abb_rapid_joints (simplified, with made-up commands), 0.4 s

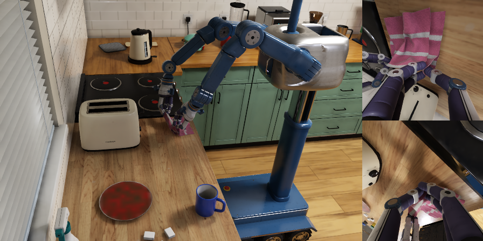R joints 109 -17 56 32 -42 132, 690 6 63, 14 32 -94, -71 -63 -32, 0, tips 0 -6 146, 12 -1 146, -12 7 148. L joints 124 -3 96 89 -21 -162, 642 124 67, 39 -35 -85, -7 91 -41, 0, tips 0 12 144, 12 -1 145, -12 -1 146. Torso joints 840. Camera 908 1398 931, -18 -82 -54, -98 19 5
T_ROB_R: MoveAbsJ [109.3,-17.2,55.8,31.7,-42.3,132.3], v10, fine, tool0;
T_ROB_R: g_MoveTo 0.0;
T_ROB_R: Set_thumb [0.0,-6.1,145.5];
T_ROB_R: Set_index [11.5,-0.7,145.9];
T_ROB_R: Set_middle [-11.5,6.8,147.9];
T_ROB_L: MoveAbsJ [123.8,-3.2,96.3,89.0,-21.1,-162.1], v10, fine, tool0;
T_ROB_L: g_MoveTo 0.0;
T_ROB_L: Set_thumb [0.0,12.3,144.2];
T_ROB_L: Set_index [11.5,-0.8,145.2];
T_ROB_L: Set_middle [-11.5,-0.9,145.7];
Set_torso [839.6];

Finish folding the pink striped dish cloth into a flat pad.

T_ROB_R: MoveAbsJ [107.4,-17.4,54.4,31.5,-39.3,132.2], v30, fine, tool0;
T_ROB_R: Set_thumb [0.0,8.1,138.4];
T_ROB_R: Set_index [11.5,-9.6,141.1];
T_ROB_R: Set_middle [-11.5,-7.0,141.6];
T_ROB_L: MoveAbsJ [120.7,-1.4,92.9,88.6,-22.5,-163.2], v40, fine, tool0;
T_ROB_L: Set_thumb [0.0,9.6,143.2];
T_ROB_L: Set_index [11.5,0.3,144.9];
T_ROB_L: Set_middle [-11.5,1.5,144.6];
